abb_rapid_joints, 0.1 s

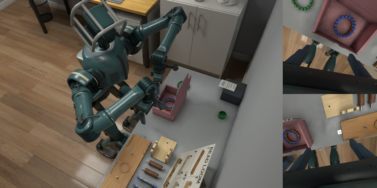R joints 107 42 -83 108 -72 103 -114, 407 -159 182, 0 1 -100, 4 -100 -1, 104. L joints 123 28 -104 118 -63 79 -78, 341 63 133, 0 0 -100, 31 -95 0, 104. Torso joints 265. Base. Camera 761 -686 1127, -37 50 -78, 85 53 -6
T_ROB_R: MoveAbsJ [106.9,42.4,-82.6,107.7,-72.0,103.2,-114.0], vmax, fine, tool0;
T_ROB_R: g_MoveTo 103.8;
T_ROB_L: MoveAbsJ [122.9,27.5,-104.3,117.6,-63.0,79.0,-78.2], vmax, fine, tool0;
T_ROB_L: g_MoveTo 104.1;
Set_torso [265.0];
Set_base [0.0,0.0,0.0];

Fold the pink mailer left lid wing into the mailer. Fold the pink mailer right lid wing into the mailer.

T_ROB_R: MoveAbsJ [106.9,42.4,-82.6,107.7,-72.1,103.1,-114.1], vmax, fine, tool0;
T_ROB_L: MoveAbsJ [122.9,27.6,-104.3,117.5,-63.0,79.1,-78.4], vmax, fine, tool0;
Set_base [-38.0,-21.2,5.6];
